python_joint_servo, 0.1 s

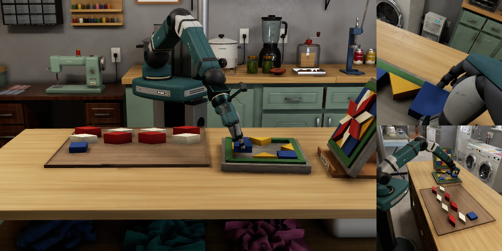R joints -61 55 72 10 36, 401 670 76, -22 34 -92, 84 54 0, 36, tips 15 11 124, 15 80 125, 6 44 69. Torso joints 653. Base. Camera 1538 1348 506, -76 -60 -27, -62 79 -1
arm.servo_j([-1.057, 0.951, 1.259, 0.182, 0.631])
arm.gripper.move(0.036)
arm.move_thumb(0.015, 0.011, 0.124)
arm.move_index(0.015, 0.080, 0.125)
arm.move_middle(0.006, 0.044, 0.069)
torso.move(0.653)
base.move(0.000, 0.000, 0.000)

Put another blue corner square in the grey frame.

arm.servo_j([-1.058, 0.955, 1.256, 0.182, 0.633])
arm.gripper.move(0.021)
arm.move_thumb(0.015, 0.015, 0.124)
arm.move_index(0.015, 0.077, 0.125)
